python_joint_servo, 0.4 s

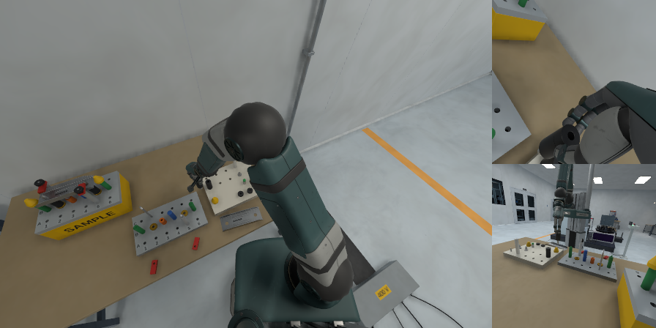R joints -45 35 116 -8 -1, 438 393 195, 1 0 -100, 71 71 0, 22, tips 16 28 124, 24 65 125, 6 64 125. Torso joints 775. Base. Head 0 54. Camera 13 174 898, 59 0 -81, 0 -100 0
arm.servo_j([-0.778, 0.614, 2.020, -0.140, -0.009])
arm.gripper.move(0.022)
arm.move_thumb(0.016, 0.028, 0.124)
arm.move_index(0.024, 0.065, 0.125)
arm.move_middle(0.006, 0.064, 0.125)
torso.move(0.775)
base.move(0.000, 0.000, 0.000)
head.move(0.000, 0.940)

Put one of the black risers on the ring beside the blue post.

arm.servo_j([-0.942, 0.658, 1.986, -0.151, -0.006])
arm.gripper.move(0.007)
arm.move_thumb(0.017, 0.047, 0.118)
arm.move_index(0.023, 0.057, 0.123)
arm.move_middle(0.006, 0.055, 0.122)
